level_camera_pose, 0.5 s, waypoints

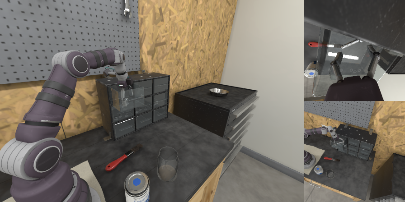R -109 194 524, 8 95 30, 22 -31 93, 68. Camera 425, 0 37 93, 100 0 0
R473549381508595530522469593068

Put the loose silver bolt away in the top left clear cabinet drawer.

R474523381512586549524449583068
